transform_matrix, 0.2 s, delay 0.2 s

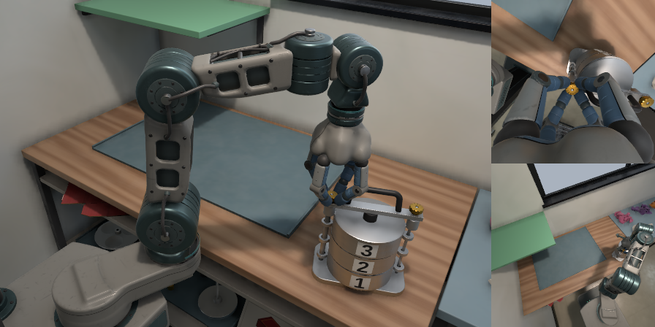R 397 -318 189, 1 -1 -100, -21 -98 1, 17, tips 0 -20 157, 18 0 157, 0 16 156, -18 0 157. Base. Camera -223 -524 667, 70 46 -55, 56 -83 2
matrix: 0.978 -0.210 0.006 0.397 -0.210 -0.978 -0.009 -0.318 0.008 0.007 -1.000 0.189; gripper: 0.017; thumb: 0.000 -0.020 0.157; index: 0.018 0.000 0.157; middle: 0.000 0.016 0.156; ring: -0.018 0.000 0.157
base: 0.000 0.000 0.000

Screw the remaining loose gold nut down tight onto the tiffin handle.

matrix: 0.909 -0.417 0.001 0.397 -0.417 -0.909 0.000 -0.317 0.001 0.000 -1.000 0.177; gripper: 0.002; thumb: 0.000 0.009 0.138; index: -0.025 0.000 0.125; middle: 0.000 -0.022 0.126; ring: 0.025 0.000 0.124
